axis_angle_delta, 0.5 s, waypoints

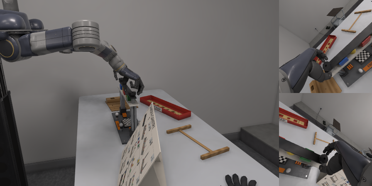R 559 -86 1020, -1 -1 -100, 99 -16 -1, 44, tips 15 17 125, 24 77 126, 7 76 125, -10 41 64, -21 39 57. L 558 263 1020, -1 0 -100, -98 18 1, 44, tips 15 -17 124, 24 -76 125, 6 -76 125, -10 -41 63, -22 -40 58. Base. Camera 338 -1142 1340, 23 93 -29, 97 -24 -2

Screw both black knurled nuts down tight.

right position: 0.0 -0.1 -0.1; rotation: 0.01 0.00 1.00 42.4; gripper: 4.5; thumb: 0.0 0.0 0.0; index: 0.0 0.0 0.0; middle: 0.0 -0.1 0.0; ring: 0.0 0.0 0.2; little: 0.0 0.0 0.2
left position: 0.2 0.0 0.1; rotation: 0.00 0.00 1.00 42.8; gripper: 4.4; thumb: 0.0 0.0 0.0; index: 0.0 0.0 0.0; middle: 0.0 0.0 0.0; ring: 0.0 0.0 0.2; little: 0.1 0.0 0.1
base: 0.0 0.0 0.0
